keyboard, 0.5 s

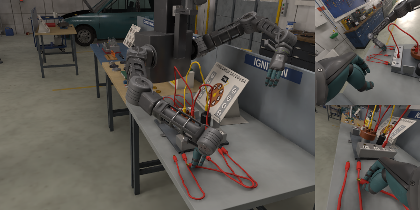R 169 677 957, -23 97 7, 28 0 96, 10, tips 15 34 124, 21 58 126, 4 59 125, -13 55 122. L 534 389 1214, -12 99 6, 41 -1 91, 28, tips 15 -25 124, 21 -69 125, 4 -68 125, -13 -68 122. Base. Camera 1500, 1 39 92, 100 -2 0

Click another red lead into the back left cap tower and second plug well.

R> a17 r21 w6 e15 x10
